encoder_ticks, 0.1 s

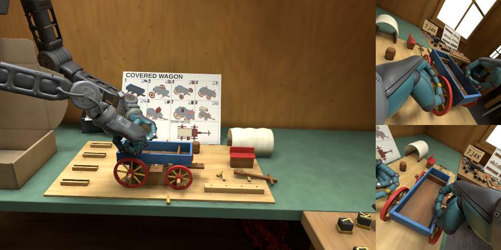R joints 51 -7 -85 46 42 -34 37, 552 174 931, -10 14 -98, 85 52 -1, 0, tips 16 42 105, 23 49 107, 7 45 63, -10 43 56. L joints -11 12 11 78 99 -37 -25, 486 278 912, 38 -82 -42, -91 -42 0, 1, tips 18 -34 106, 19 -57 108, 7 -44 65, -10 -42 58. Torso joints 578. Base. Camera 1055 -336 1308, -49 79 -37, 84 54 3
2631,1972,1083,2570,2524,1656,2469,0,16,42,105,23,49,107,7,45,63,-10,43,56,1917,2181,2168,2933,3176,1630,1767,1,18,-34,106,19,-57,108,7,-44,65,-10,-42,58,578,0,0,2048

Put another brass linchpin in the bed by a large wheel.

2626,1970,1080,2567,2515,1658,2477,0,19,48,101,20,44,103,7,46,63,-10,43,56,1911,2184,2158,2931,3212,1652,1747,0,17,-40,104,19,-51,105,7,-45,63,-10,-43,57,578,0,0,2048
